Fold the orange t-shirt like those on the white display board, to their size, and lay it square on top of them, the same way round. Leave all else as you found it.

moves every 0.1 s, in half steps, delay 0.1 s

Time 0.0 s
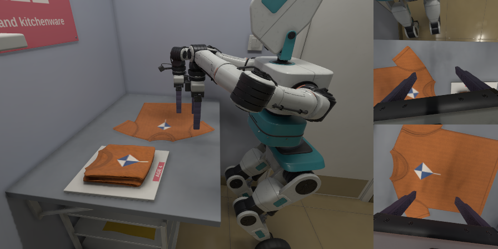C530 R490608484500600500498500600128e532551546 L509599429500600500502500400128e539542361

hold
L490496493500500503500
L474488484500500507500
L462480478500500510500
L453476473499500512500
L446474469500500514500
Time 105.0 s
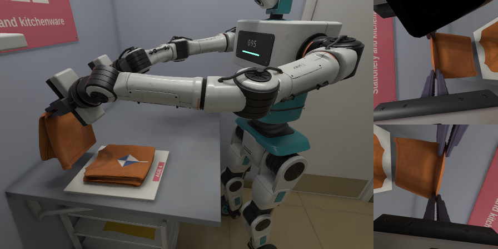C530 R406563407414547518453412503006e490533465 L403563374420544541547588497007e532536341

R503508500 L503510500
R503518500 L506518499
R506524499 L506524499
R507524500 L507522500
R510522500 L510520500
R513518499 L514520498
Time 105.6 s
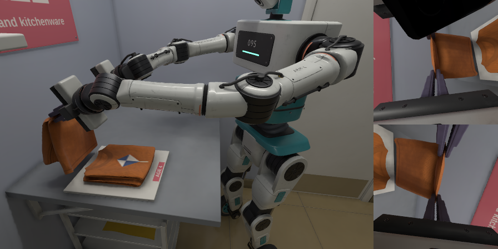C530 R407568407414547518453412503006e490536465 L405568374420544542547588497007e534538340

R518514498 L517516497
R522512501 L521512498
R526510499 L527510500500502497500
R531508498 L533510499
R535508496500500497500 L535508496
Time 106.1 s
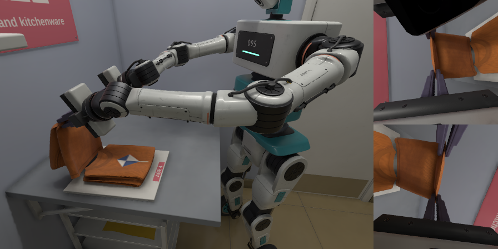C530 R412572407414547518453412503006e490538467 L410572373421544542547588497007e538540334

R537510497 L537510497501500498500
R536512498 L536512498
R533516499e499504502 L533514499
R530520499500502497500 L533520499e523496475
R530520499 L531522498500500497500e523494477
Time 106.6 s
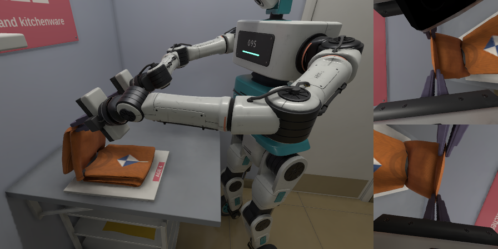C530 R422575406414548518452412503006e490540468 L419575372421545542548588497007e545540326

R531524498 L531522498
R531526498501500498500 L531524498
R531526498 L531526498498502499500
R531528498500500497500 L531528498
R530528497 L530528499500500497500
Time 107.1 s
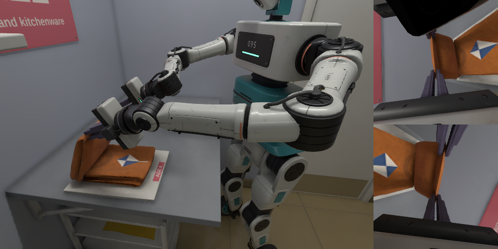C530 R430581405415549518450413503006e491544468 L428581372422546542549587496007e551540320

R528528498 L528528498
R528528498501500498500 L528528498500500497500
R528528498500500497500 L528528498
R528528498 L528528498
R528528498500500497500 L527530500500502497500
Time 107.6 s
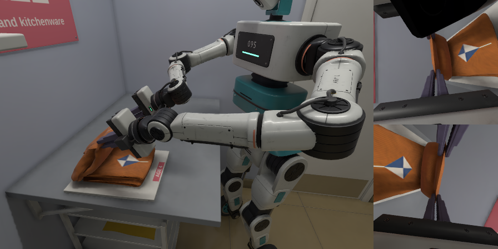C530 R438589405416551518449414503006e492549467 L436589371422548541551586496007e557541317

R528528498 L526528499
R526528499500500497500 L527526500500500497500
R526528499 L528528498
R526528499500502497500 L527528497500500497500
R526526499 L526528499
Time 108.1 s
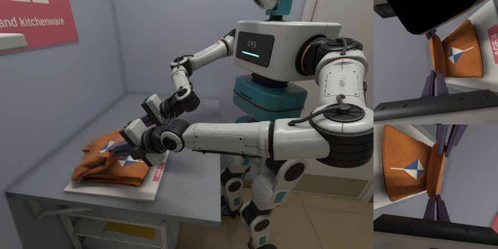C530 R446597404417553518447415504006e494554467 L443597371424550541553585496007e561543314

R526526499500500497500 L526526499500500497500
R526526499 L526526499501500496500
R524522497500500497500 L523522499
R524522497 L524520497500500497500
R524520497500500497500e505504493 L526520499
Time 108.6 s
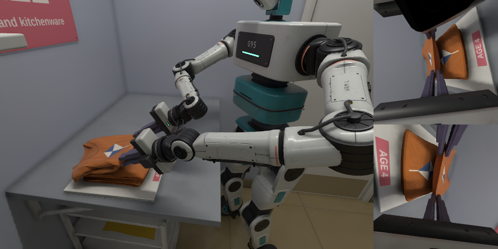C530 R452604404418555518445416504006e497558465 L450604370425551542555583496007e566546313

R523516499 L524516500
R523514499501500498500 L523514499
R526514499 L523512499500500497500
R524512497500500497500 L523512499
R521512498 L523512499
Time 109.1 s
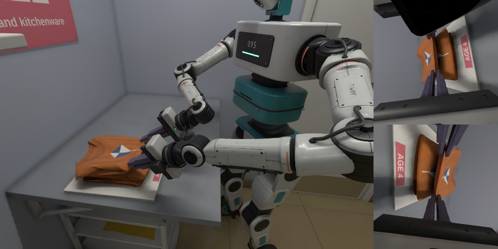C530 R459608403419556518444417504006e499560464 L456608370426553541556583496007e571548311

R520510500 L521510498
R520508500 L518508498
R518506498 L516506499
L510504500
R503502500 L504502501
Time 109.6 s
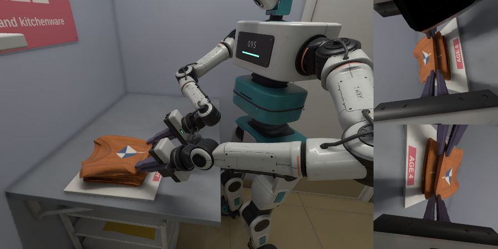C530 R464611403419556518443418504006e500562463 L462611369426553541557582496007e575549310

hold
hold
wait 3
R503502500 L504502501
R507504500 L507504500
R510504500 L508506499
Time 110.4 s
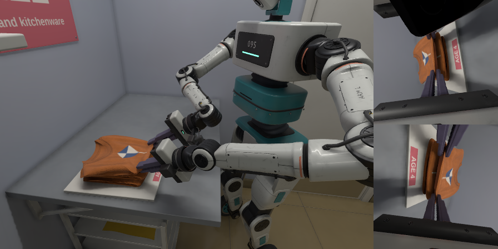C530 R465611403419556518443418504006e501563463 L463611369426553541557582496007e576549310

R508504499 L508504499
L506504499500500497500
hold
R502502501500500497500
hold
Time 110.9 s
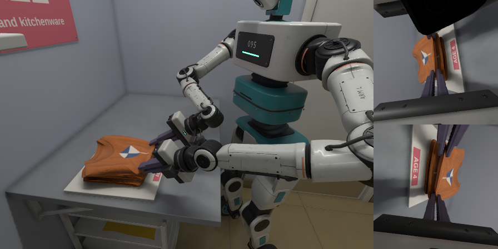C530 R466612403419556518443418504006e501563462 L464612369426554541557582496007e577549310

R500500500
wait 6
R500498500500500500510 L501498498500500500509
R500494500500500500518 L501494498500500500517
R500492500 L500492500
R500494500 L499490502
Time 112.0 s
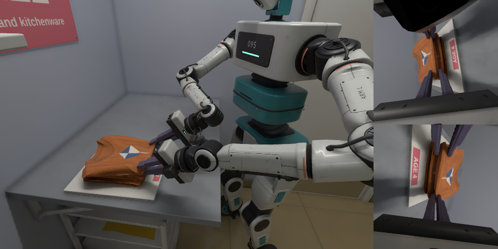C530 R467611403420557518443418504006e501563463 L464611369426554541557582496024e577549309

R502496501
R504496501500500500504 L504496501500500500504
R511494498 L512494501
R520492497500500500504 L518492498500500500504
R527490497e502492487 L524490497
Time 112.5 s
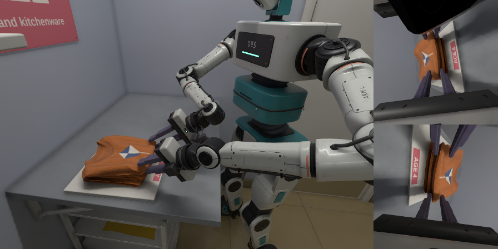C530 R468610402420557518443418504032e501563462 L466609369426554541557582496032e578549309

R530488497500500500504e491460479 L531488498500500500504
R531480498501500498500e483434473 L533482499
R530474499501502496500e485432472 L531474498500502497500
R526466499499502494500e486432478 L526466499499502494500
R518456498499500494494e487432483 L517456500501500496494e514468490
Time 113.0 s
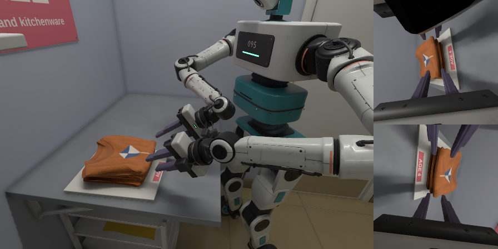C530 R476604402421558518441419504036e499552457 L474604368427555541558581495036e586546306

R507448500e489438492 L509448501
R496442502501502498484e490440497 L497442500501500498484
R483442503e489432502 L484442501
R474444501500500500479e489420505 L473444503498500499484
R466452503e493428507 L466452503e483494500
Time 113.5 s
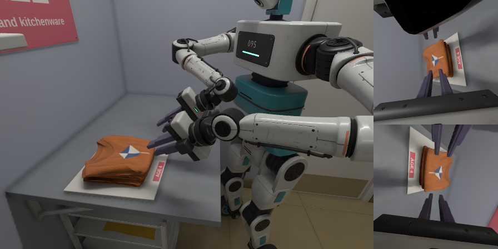C530 R476590402422560518440420504012e495534455 L473590368428556541560580496012e587538305

R464464502e496444509 L463462503e469494505
R477480501e498468506 L477480501e478492504
L492494501
R500498500 L500498500502500501500
L500500500
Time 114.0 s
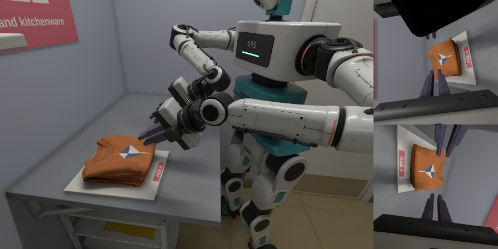C530 R470583402422560518440420504012e494521457 L468583369428557541560580496012e581537305

hold
R497500500 L498502499
R488500506497496500500e496486509 L487500493
R475502511494492501503e490470525 L474500489499500502503
R467502516493490503500e484476536 L465502487
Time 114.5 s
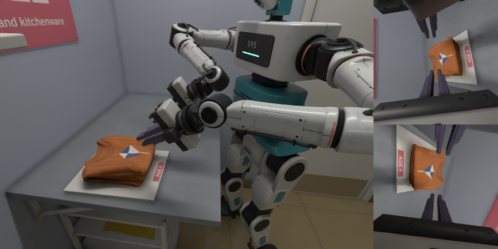C530 R468583403421560515440420504012e494520458 L466583368428556541560580496012e581537306

R463502518490488503500e480486545 L462502485500500503497
R459506520490486503500 L457504481500500503500
R455508522490486503494 L454506479500500503500
R453510521489484502500 L452510481500500503500
R453510521488484503493 L451512480499500504500
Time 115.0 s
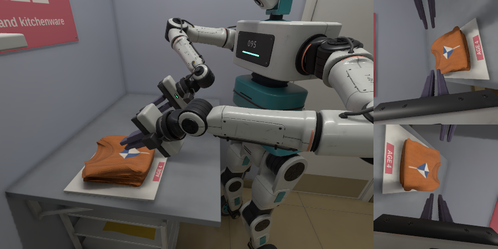C530 R457585408419558501442419504015e488516471 L454584363427554542558581496008e574538308

R453512521488482503500 L451514480
R454514523488482503500 L451514480500498503500
R454516523488482503500 L452516481500498503500
R456518520488482503495 L453516483499500504492
R459522520489484505500e499508560 L456520483
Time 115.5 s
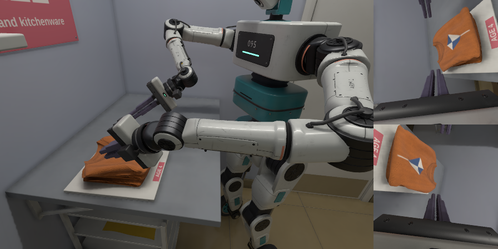C530 R444588414418554480444417504000e484517491 L441588358426552542556583496008e565543313

R462526519490484503500 L457528484
R463528518490484503500 L459530485500498503500
R467532518490486503500 L462532488499498504500
R471532516490486503500 L468534490
R473532513493488503500 L473532490
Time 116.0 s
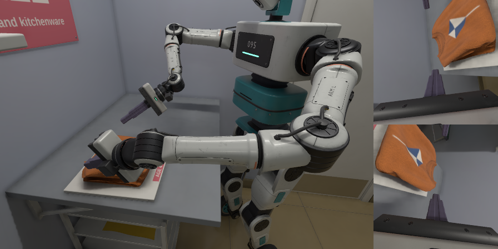C530 R435596419421549464446416504000e485522506 L430596355424550542554584496000e556551320

R476530513493490503500 L475528490500500503500
R483524510494492501500 L480526493
R493514507497494500500e507530527 L488516496
R498504503
hold
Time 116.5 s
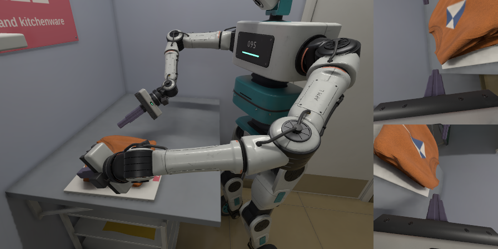C530 R430602422423546456447415503000e486529514 L425602353424549542553585496000e550556327

hold
hold
hold
L500498500
hold
hold
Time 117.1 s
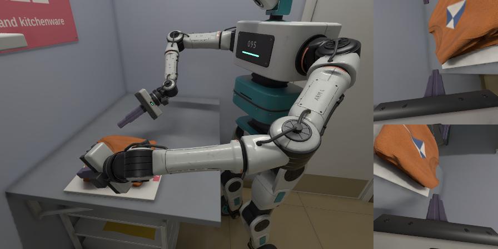C530 R430602422423546456447415503000e486530515 L425602353424549542553585496000e550556327

hold
R498506499 L497506500
R498512499 L494512501
R498518499 L493516500
R500518500 L493518500
R500518500 L493518500
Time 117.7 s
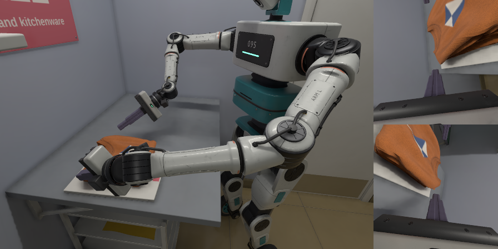C530 R430605422423546456447415503000e486532514 L424604353424549542553585496000e549557329

R498518499 L493518503
R498518499 L493516503
R498514499 L493516503
R500512497 L496514502
R499510494 L498512503
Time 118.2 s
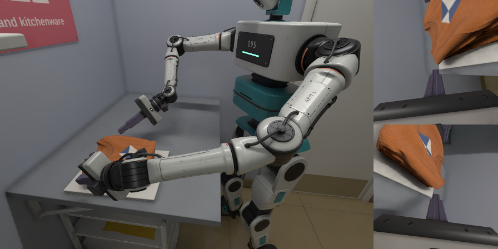C530 R429609421423546456447415503000e486535513 L422609353424549542553585496000e546559333

R498506489 L497508508
R498502482 L499504512
R500502480e495496477 L500502517
R500500480e495496477 L500502520
R497498480 L499502522
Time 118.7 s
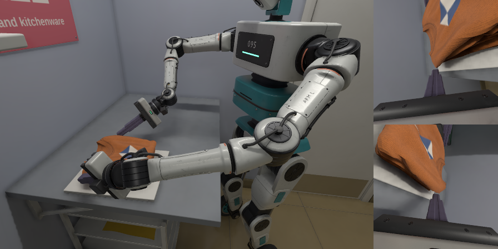C530 R429610417423546455447415503000e486536509 L422611357424550542553585496000e546560334

R498500479 L500500520
R500500480 L500498520
R500502483 L500500517
R499500484 L502500518
R499500484 L503500517
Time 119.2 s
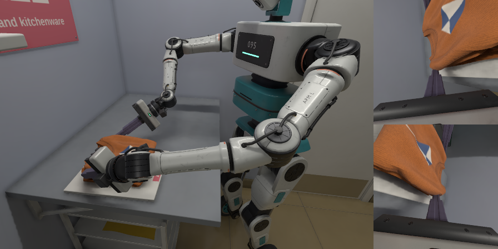C530 R429611412423546456447415503000e485537504 L422611362424549542553585496000e546561334

R499500484 L502500514
R499500484 L502500514
R499500487 L501500513
R500500490 L500500510
hold
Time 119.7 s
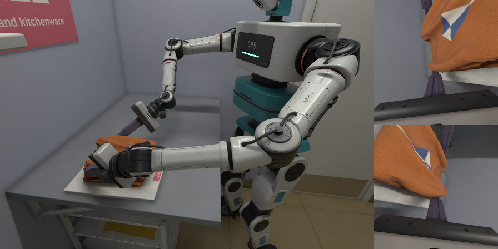C530 R428610408423546456447415503000e485538501 L422611366424549542553585496000e547561333

L500500503
hold
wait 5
L502502501
hold
hold
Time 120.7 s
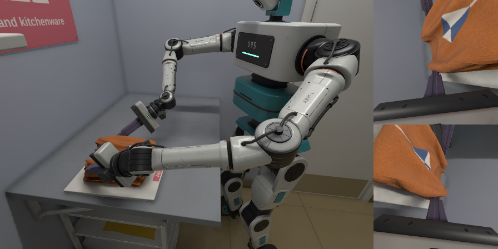C530 R428610408423546456447415503000e485538500 L422611366424549542553585496000e547560333

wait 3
R501500508 L499500492
R503500517 L500500483
R503500524 L502500477
R501500526 L500500473
R501498526 L500498473
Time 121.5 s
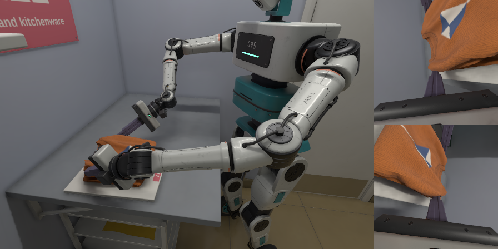C530 R429610411423546456447415503000e485538503 L422611363424549542553585496000e547561333

R503498527e502490521 L500498473
R504498525 L501498474
R502498521 L500498480
R502498518 L502496484
R501494516 L500490486
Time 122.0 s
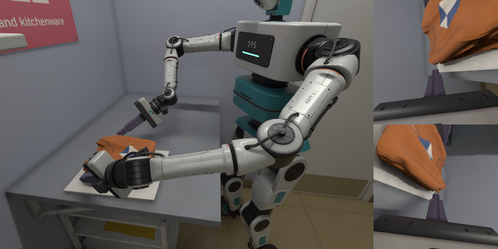C530 R430610418423546456447415503000e485536509 L423611356424549542553585496000e547561333

R501488513 L504484488
R500482510 L505480489
R501476508 L507476490
R501474506 L506474495
R500476503 L507478497
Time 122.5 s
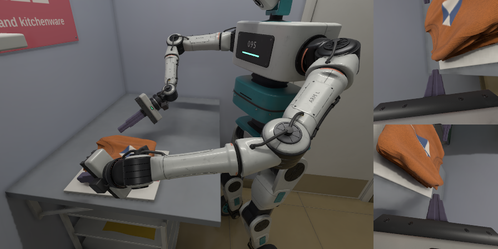C530 R430606421423546456447415503000e486533514 L424606353424549542553585496000e549558330

R499480502 L507482500
R499488502 L503488500
L500494500
hold
hold
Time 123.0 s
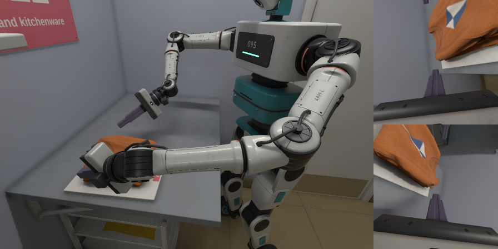C530 R430602422423546456447415503000e486531515 L425602353424549542553585496000e550556327

R500490497501504498500 L500492500
R498478496505508496500e495472477 L499482502500498497500e497476490
R497468490508512496500 L498474503499498494500
R496466492509514494500 L499470504499500494500
R495464489510516493500 L500468507499500494500
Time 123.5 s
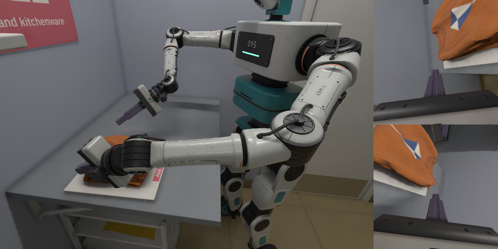C530 R430597420422550463445417504000e485526511 L424598353425551541555584496000e550552326

R495460487510518493500 L498464506499498494500
R496460482513518492500 L497462508499498494500
R494460481513518492510e501458444 L497460508497500493510
R494458478512516494508 L496460509497500493507
R493458475512516494510 L496460509499498494510
